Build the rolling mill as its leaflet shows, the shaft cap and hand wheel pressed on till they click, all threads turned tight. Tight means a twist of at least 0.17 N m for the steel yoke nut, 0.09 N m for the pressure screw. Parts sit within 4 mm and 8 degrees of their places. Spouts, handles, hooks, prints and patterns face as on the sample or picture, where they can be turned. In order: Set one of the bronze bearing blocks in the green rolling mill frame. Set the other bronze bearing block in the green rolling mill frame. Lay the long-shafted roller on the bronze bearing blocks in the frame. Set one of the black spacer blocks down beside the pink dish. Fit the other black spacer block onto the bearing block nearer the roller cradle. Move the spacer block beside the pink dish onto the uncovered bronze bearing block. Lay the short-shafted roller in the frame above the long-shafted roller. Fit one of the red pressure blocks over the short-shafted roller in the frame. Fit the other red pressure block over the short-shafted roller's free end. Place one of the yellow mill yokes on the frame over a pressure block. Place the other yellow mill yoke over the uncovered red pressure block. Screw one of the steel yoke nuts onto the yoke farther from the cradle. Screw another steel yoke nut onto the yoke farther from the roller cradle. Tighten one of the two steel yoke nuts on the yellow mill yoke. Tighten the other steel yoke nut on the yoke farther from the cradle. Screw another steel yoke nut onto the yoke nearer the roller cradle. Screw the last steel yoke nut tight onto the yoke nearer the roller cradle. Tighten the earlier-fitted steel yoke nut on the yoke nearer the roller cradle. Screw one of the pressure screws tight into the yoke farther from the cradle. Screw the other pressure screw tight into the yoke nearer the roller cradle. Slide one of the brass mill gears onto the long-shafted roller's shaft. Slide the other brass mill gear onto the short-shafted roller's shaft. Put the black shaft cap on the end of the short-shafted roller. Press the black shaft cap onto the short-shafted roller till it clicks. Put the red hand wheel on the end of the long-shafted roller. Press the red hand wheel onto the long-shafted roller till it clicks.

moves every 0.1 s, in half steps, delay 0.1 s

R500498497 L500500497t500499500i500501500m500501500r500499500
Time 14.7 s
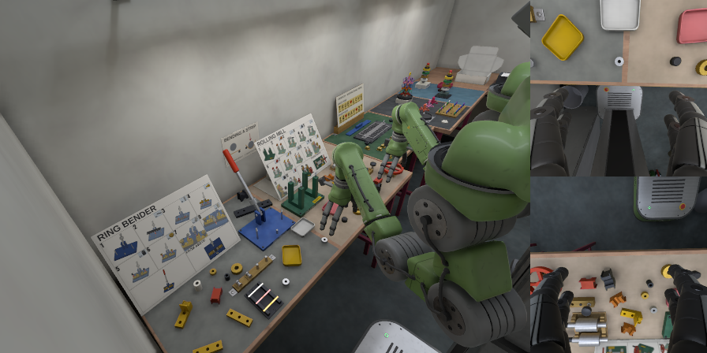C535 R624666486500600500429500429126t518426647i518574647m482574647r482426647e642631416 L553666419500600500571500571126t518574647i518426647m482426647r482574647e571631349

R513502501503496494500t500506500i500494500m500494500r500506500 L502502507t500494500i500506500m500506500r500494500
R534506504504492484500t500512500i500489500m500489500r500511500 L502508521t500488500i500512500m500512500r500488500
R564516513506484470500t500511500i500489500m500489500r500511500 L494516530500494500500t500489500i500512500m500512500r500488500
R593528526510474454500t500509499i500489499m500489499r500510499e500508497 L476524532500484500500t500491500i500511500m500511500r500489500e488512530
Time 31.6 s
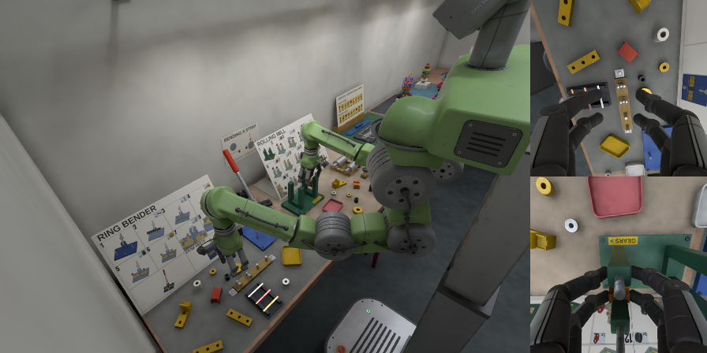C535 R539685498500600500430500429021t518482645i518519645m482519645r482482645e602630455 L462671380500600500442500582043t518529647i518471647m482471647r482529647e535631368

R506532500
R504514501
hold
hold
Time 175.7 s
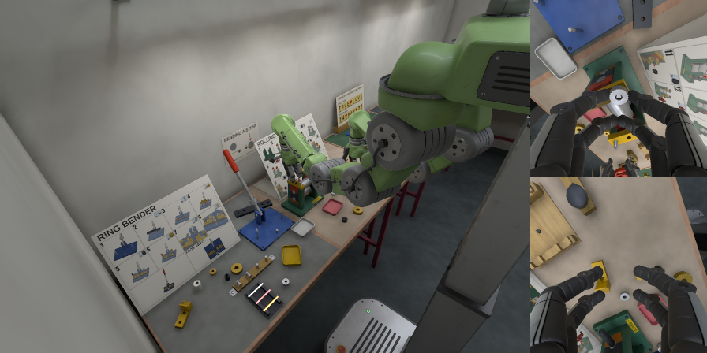C535 R589680509500600500527500404039t518473646i518527646m482528647r482473646e627635444 L520667486516599505471500596021t518518646i518481647m482493642r482506642e541617413

Lt500505500i500495500m500492501r500508501
Lt500507501i500493500m500488503r500514503
Lt500505501i500495501m500487504r500515504
Lm500490503r500511503
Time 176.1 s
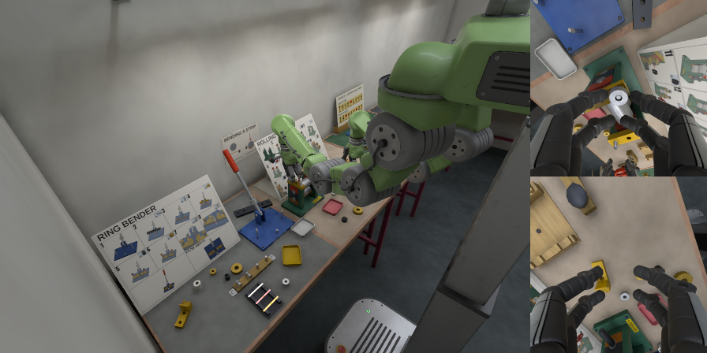C535 R589680509500600500527500404039t518473646i518527646m482528647r482473646e627635444 L520667486516599505471500596030t518523646i518477646m482486643r482513643e541617413

L501494499m500493502r500507502
L500480497
L500464494499498501500
L498454479497488503500
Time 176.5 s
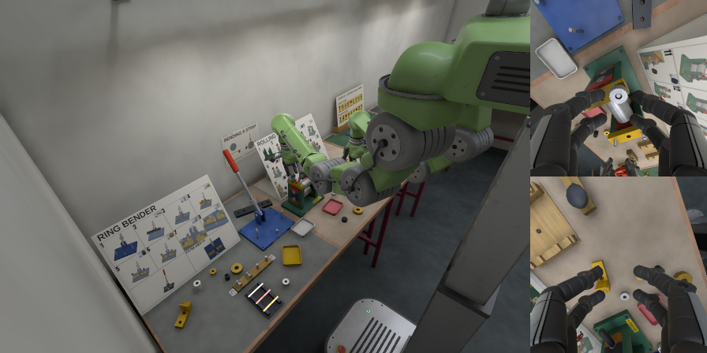C535 R589680509500600500527500404039t518473646i518527646m482528647r482473646e627635444 L520665486516599505471500596035t518525646i518474647m482476646r482524646e541616413

L497454465496476504500
L494462456494468503500
L494472451493466505500
L491482448493464505500
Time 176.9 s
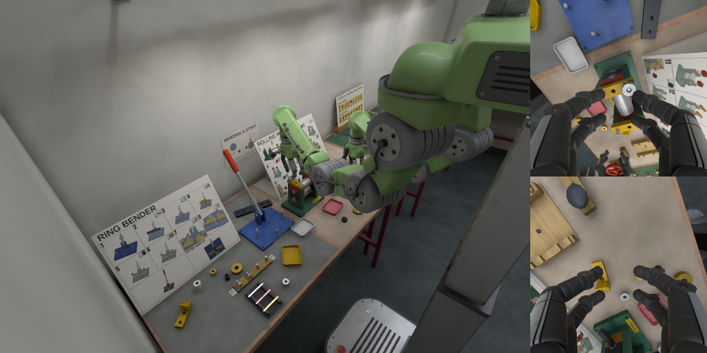C535 R589680509500600500527500404039t518473646i518527646m482528647r482473646e627635444 L519656481513599505457501590035t518526646i518474647m482475646r482525646e542615410

L491488448493464505500
L491492448492462506500
L490494449493464507500
L490496449495464506500
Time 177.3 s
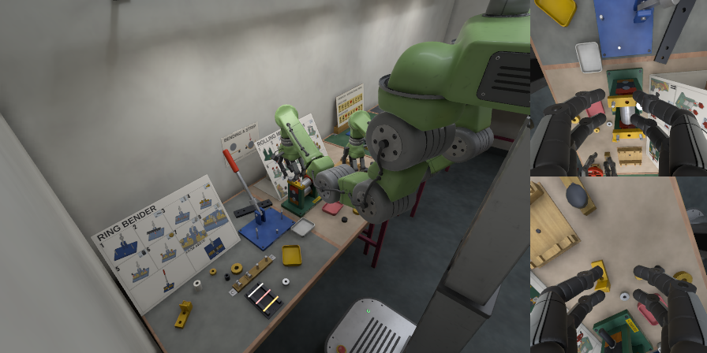C535 R589680509500600500527500404039t518473646i518527646m482528647r482473646e627635444 L517653470508600503435503576035t518526646i518474647m482475646r482525646e544617403

L488500448495464506500
L485508448495466506500
L483514451496470504500
L483520462497478503500
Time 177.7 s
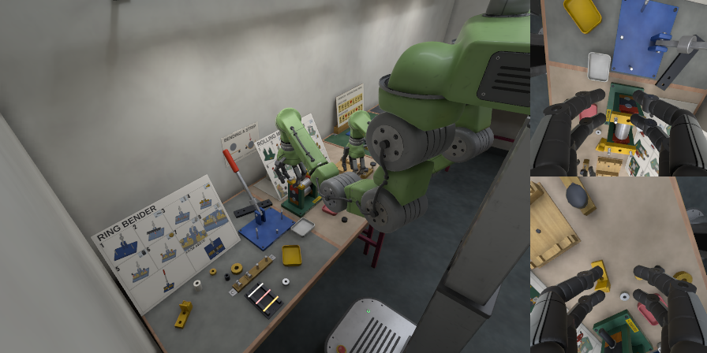C535 R589680509500600500527500404039t518473646i518527646m482528647r482473646e627635444 L514654460502600501417501556035t518526646i518474647m482475646r482525646e546619395

L485524475499482501500
L491516486499466501500
L497504494499442501500
L501500499500418500500
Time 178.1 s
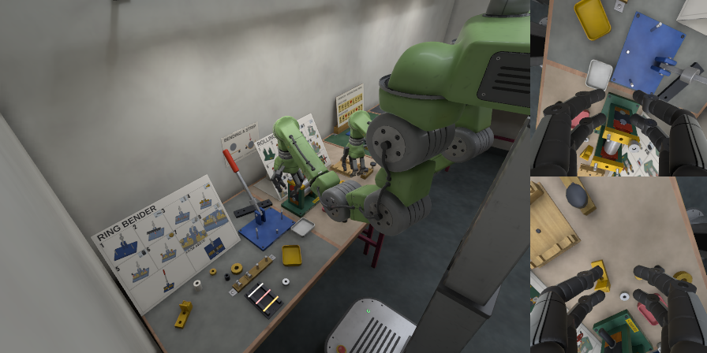C535 R589680509500600500527500404039t518473646i518527646m482528647r482473646e627635444 L511658454501600500408501539035t518526646i518475647m482475646r482525646e547623391

L501498499500402500500
L501498499500394500500
L501498499500392500500
L500498497500392500500
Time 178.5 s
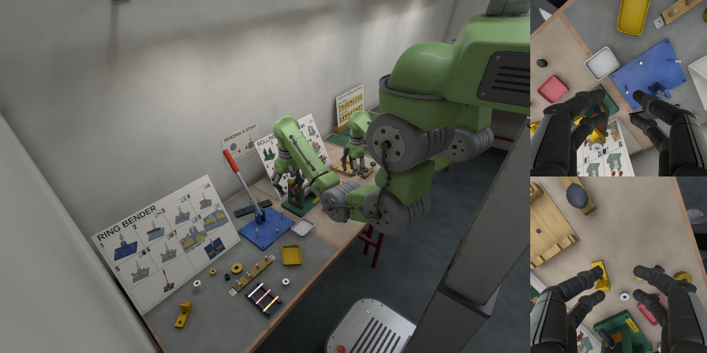C535 R589680509500600500527500404039t518473646i518527646m482528647r482473646e627635444 L511658454500600500404500472035t518526646i518474647m482475646r482525646e547623392

L500498497500392500500
L501500499499392499500
L501500499500394500500
L501498499500394500500
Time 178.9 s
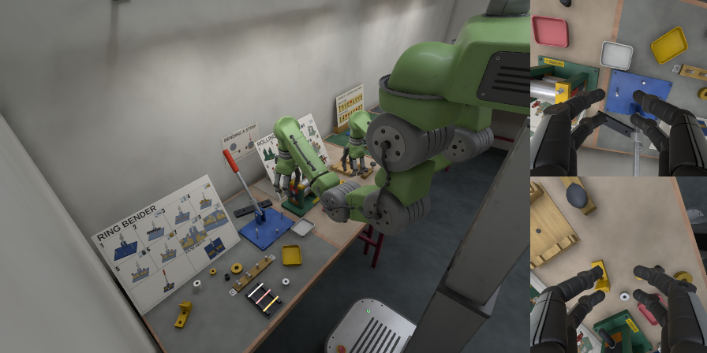C535 R589680509500600500527500404039t518473646i518527646m482528647r482473646e627635444 L511658454500600500453500412035t518526646i518474647m482475646r482525646e547623392

L500498497501396499500
L500498497501408499500
L500498497500426500500
L501498499500456500500
